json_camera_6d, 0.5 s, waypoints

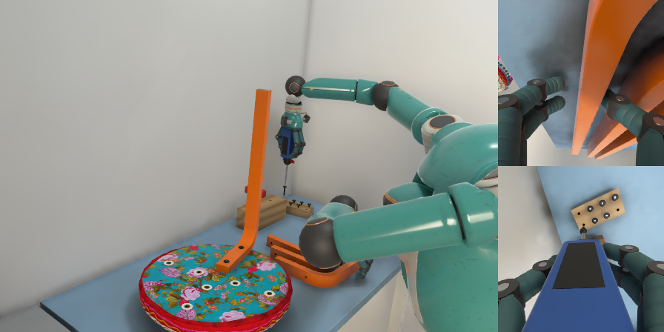R 139 -50 1668, -9 94 32, 65 30 -70, 36, tips 0 -25 145, 12 28 146, -12 28 147. L 288 284 1312, 23 75 61, -78 -24 58, 34, tips 0 26 146, 12 -25 147, -12 -25 147. Base. Camera 663, 7 -95 -30
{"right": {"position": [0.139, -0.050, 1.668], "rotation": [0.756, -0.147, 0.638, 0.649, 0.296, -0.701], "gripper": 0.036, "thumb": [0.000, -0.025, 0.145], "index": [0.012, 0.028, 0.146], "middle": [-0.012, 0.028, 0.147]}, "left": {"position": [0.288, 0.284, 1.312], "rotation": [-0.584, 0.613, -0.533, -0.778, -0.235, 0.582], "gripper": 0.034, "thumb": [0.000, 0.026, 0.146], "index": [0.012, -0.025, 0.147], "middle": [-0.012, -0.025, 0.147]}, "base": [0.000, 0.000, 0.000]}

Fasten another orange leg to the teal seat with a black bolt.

{"right": {"position": [0.139, -0.050, 1.667], "rotation": [0.756, -0.147, 0.638, 0.649, 0.296, -0.701], "gripper": 0.020, "thumb": [0.000, 0.004, 0.132], "index": [0.012, 0.003, 0.138], "middle": [-0.012, 0.004, 0.139]}, "left": {"position": [0.287, 0.285, 1.313], "rotation": [-0.584, 0.612, -0.532, -0.779, -0.238, 0.581], "gripper": 0.023, "thumb": [0.000, 0.025, 0.146], "index": [0.012, -0.017, 0.147], "middle": [-0.012, -0.013, 0.147]}, "base": [0.000, 0.000, 0.000]}
